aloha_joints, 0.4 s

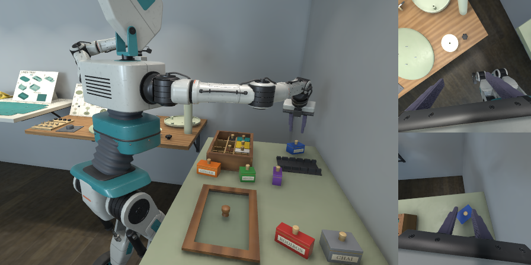R joints 88 60 -87 56 97 -62 -17, 647 -510 123, 48 10 -87, 19 -98 -1, 42. L joints 142 66 -115 113 -63 103 -134, 360 320 276, 0 0 -100, 0 -100 0, 128. Torso joints 324. Camera -531 -839 480, 74 59 -32, 62 -78 2
[2.470, 1.150, -2.000, 1.976, -1.092, 1.805, -2.335, 1.00, 1.536, 1.040, -1.510, 0.980, 1.690, -1.089, -0.292, 0.32, 0.324]

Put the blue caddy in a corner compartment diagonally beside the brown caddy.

[2.470, 1.149, -2.000, 1.975, -1.092, 1.805, -2.335, 1.00, 1.527, 1.031, -1.499, 0.943, 1.703, -1.083, -0.340, 0.32, 0.324]
